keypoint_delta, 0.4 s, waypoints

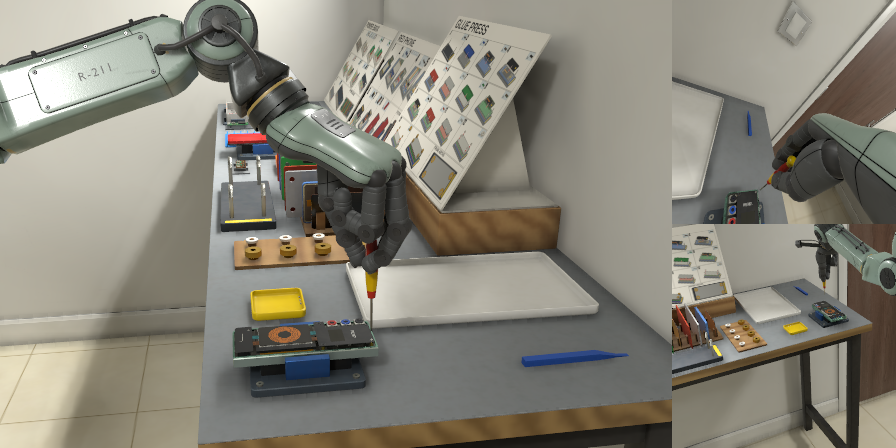R 34 279 663, 12 99 -2, 90 -12 -41, 1, tips 21 44 149, 31 67 151, 7 63 150, -14 51 70. Base. Camera 425, 0 35 94, 100 0 0

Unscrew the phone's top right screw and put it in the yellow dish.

R507501511500499489480500479t501506498i499494498m500501500r500500501 B500500500
